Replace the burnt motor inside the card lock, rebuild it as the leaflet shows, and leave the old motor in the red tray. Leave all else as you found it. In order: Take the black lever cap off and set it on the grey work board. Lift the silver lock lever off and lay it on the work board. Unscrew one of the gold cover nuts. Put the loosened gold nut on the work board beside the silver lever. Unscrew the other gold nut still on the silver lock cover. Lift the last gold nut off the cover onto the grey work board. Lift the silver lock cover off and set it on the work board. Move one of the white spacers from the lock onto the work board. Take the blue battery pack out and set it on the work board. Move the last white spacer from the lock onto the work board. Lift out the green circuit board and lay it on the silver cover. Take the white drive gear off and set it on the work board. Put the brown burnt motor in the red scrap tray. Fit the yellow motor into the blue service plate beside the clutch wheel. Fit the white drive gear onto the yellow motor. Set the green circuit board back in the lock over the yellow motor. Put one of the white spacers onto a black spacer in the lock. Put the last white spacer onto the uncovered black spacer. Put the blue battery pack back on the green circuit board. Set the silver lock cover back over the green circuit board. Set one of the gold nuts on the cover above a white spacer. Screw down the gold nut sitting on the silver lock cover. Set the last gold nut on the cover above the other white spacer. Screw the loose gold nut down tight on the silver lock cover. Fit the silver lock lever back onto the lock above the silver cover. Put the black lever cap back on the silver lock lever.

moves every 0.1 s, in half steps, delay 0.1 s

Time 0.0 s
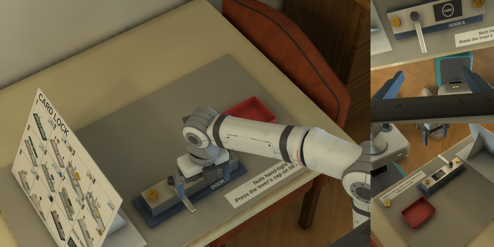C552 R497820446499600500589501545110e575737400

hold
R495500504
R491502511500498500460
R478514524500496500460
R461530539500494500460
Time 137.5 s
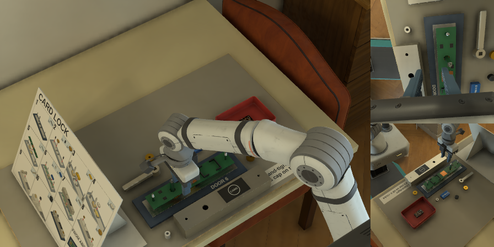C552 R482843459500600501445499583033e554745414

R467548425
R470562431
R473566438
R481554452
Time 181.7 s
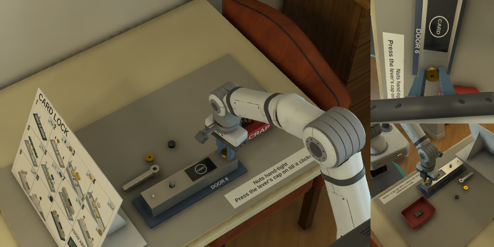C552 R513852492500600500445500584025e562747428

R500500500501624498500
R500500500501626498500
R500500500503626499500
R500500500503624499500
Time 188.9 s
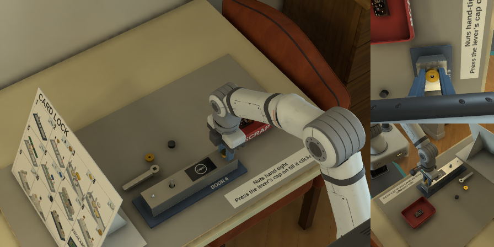C552 R513852492500600500545500411024e562747428

R500500500500624500500
R500500500500618500500
R500500500500576500500
R500500500500530500500
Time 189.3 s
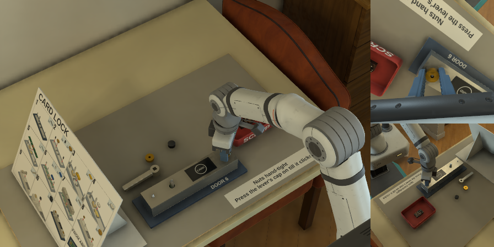C552 R513853492500600500461500408024e562747428

hold
hold
R500500500500484500510
R500500500500462500509
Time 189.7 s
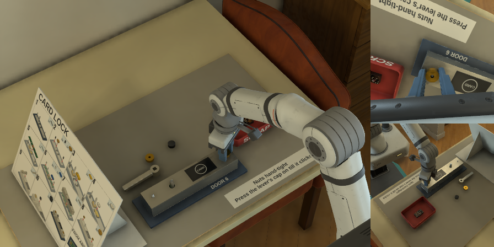C552 R513853492500600500449500414024e562747428

R500500500500428500500
R500498500500398500500
R500498500499380502500
R500500500497376501500
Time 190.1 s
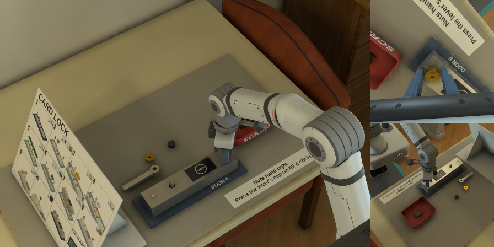C552 R513852492501600500505500400033e562747428

R500500500498376499500
R500500500500378500500
R501498498499378502500
R501500498497376501500
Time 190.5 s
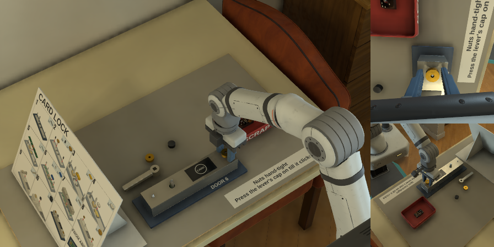C552 R513853492501600500580500441033e562747428

R500500500497376501500
R499500502499376502500
R500498500499378502500
R500500500500378500500
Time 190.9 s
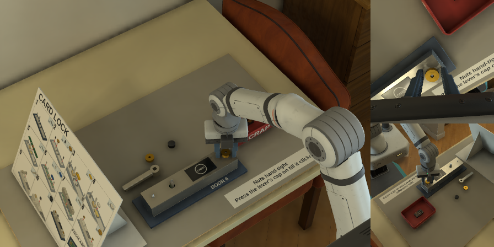C552 R513852492500600500597500525033e562747428

R500500500500376500500
R500500500500376500500
R500498500497376501500
R500500500497378501500
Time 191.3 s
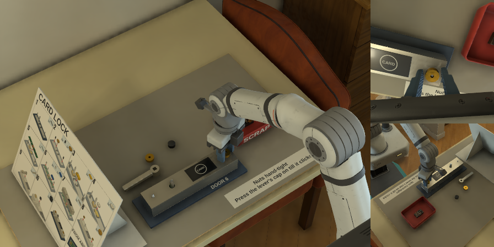C552 R513853492500600500552500586033e562747428

R500500500500378500500
R501500498500376500500
R501498498499376502500
R500500500497378501500
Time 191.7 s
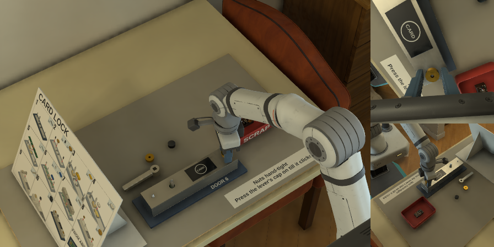C552 R513852492500600500456500590033e562747428

R500500500500378500500
R500500500500386500481
R500500500500440500500
R500500500500506500500
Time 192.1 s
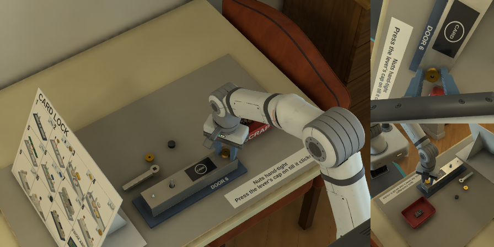C552 R513853492500600500407500536033e562747428

R500500500500568500500
R500500500500606500500
R500500500502622501500
R500500500503624499500
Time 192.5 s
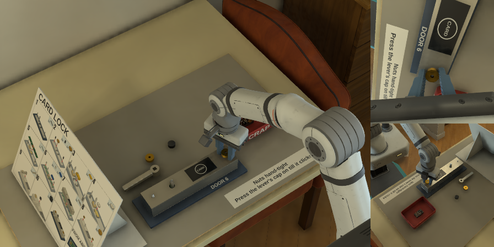C552 R513853492500600500424500566025e562747428

R500500500501626498500
R500500500501626498500
R500500500501624498500
R500500500503624499500
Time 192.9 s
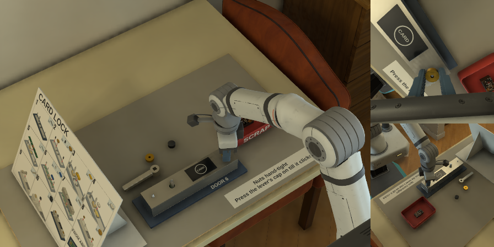C552 R513853492500600500515500599025e562747428

R500500500503626499500
R500500500503626499500
R501498498501624498500
R501498498501624498500
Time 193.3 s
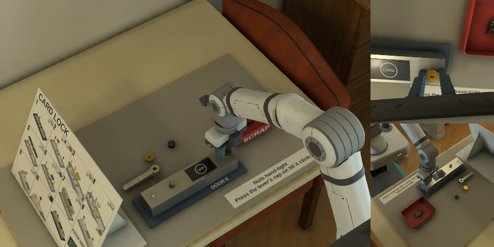C552 R513853492500600500587500550025e562747428

R501498498501624498500
R501498498501626498500
R501500498501626498500
R501500498501624498500
